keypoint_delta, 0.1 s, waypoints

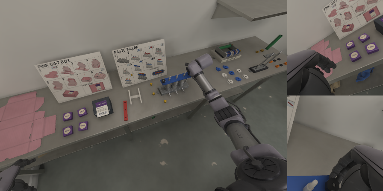R 352 628 601, 0 100 0, 27 0 96, 19, tips 11 26 124, 22 61 125, 5 60 125, -12 42 56, -28 39 51. L -455 560 -34, 0 100 0, 56 0 -83, 96, tips 15 12 123, 26 -105 124, 5 -106 125, -16 -106 122, -40 -102 103. Base. Head -34 58. Camera 776, 0 85 53, 100 0 0

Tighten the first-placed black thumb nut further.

R499500500502500511496500488t500499500i500501500m500501500r500500500l500500501 L500500500 B500500500 E501500
